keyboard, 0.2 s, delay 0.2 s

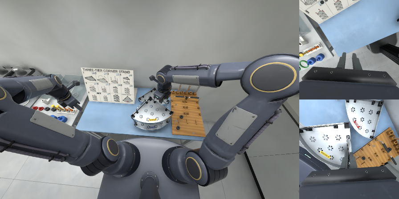R 76 542 347, 0 100 0, 64 -1 77, 3. L -446 554 304, 0 100 0, 82 0 -57, 20. Base. Camera 785, 0 84 55, 100 0 0

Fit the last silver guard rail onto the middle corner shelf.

R> f7 x3
